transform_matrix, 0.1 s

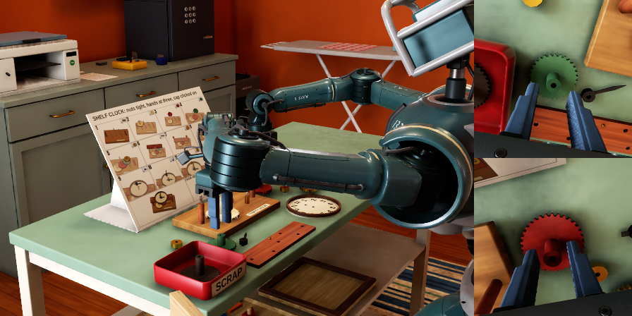R 541 -188 45, 0 0 -100, -15 -99 0, 31. L 460 175 73, -1 0 -100, -15 -99 0, 31. Base. Camera -140 1253 604, 44 -85 -30, -89 -46 0
right matrix: 0.988 -0.154 -0.001 0.541 -0.154 -0.988 0.000 -0.188 -0.001 0.000 -1.000 0.045; gripper: 0.031
left matrix: 0.988 -0.153 -0.006 0.460 -0.153 -0.988 0.001 0.175 -0.006 0.000 -1.000 0.073; gripper: 0.031
base: 0.000 0.000 0.000

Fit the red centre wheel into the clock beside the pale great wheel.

right matrix: 0.988 -0.154 -0.001 0.540 -0.154 -0.988 0.000 -0.187 -0.001 0.000 -1.000 0.040
